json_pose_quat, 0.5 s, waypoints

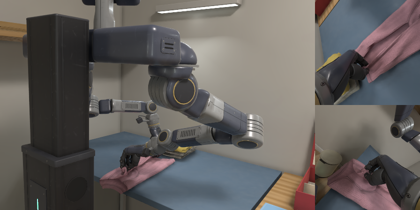R 272 134 47, -4 36 -93, -18 92 36, 0, tips 16 47 121, 25 56 125, 4 57 125, -13 52 122, -28 54 109. L 531 206 29, 0 35 -94, -7 94 35, 0, tips 10 -48 120, 17 -57 126, 3 -57 127, -12 -49 122, -28 -51 110. Base. Camera -482 -603 484, 78 61 -16, 62 -78 4
{"right": {"position": [0.272, 0.134, 0.047], "rotation": [0.003, 0.092, -0.979, -0.184], "gripper": 0.000, "thumb": [0.016, 0.047, 0.121], "index": [0.025, 0.056, 0.125], "middle": [0.004, 0.057, 0.125], "ring": [-0.013, 0.052, 0.122], "little": [-0.028, 0.054, 0.109]}, "left": {"position": [0.531, 0.206, 0.029], "rotation": [0.007, -0.037, 0.984, 0.176], "gripper": 0.000, "thumb": [0.010, -0.048, 0.120], "index": [0.017, -0.057, 0.126], "middle": [0.003, -0.057, 0.127], "ring": [-0.012, -0.049, 0.122], "little": [-0.028, -0.051, 0.110]}, "base": [0.000, 0.000, 0.000]}

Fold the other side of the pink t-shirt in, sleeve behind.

{"right": {"position": [0.272, 0.133, 0.038], "rotation": [0.003, 0.092, -0.979, -0.183], "thumb": [0.019, 0.071, 0.107], "index": [0.020, 0.038, 0.117], "middle": [0.004, 0.048, 0.120], "ring": [-0.013, 0.053, 0.122]}, "left": {"position": [0.531, 0.205, 0.026], "thumb": [0.019, -0.072, 0.107], "index": [0.020, -0.037, 0.117], "middle": [0.005, -0.045, 0.120], "little": [-0.028, -0.052, 0.110]}}
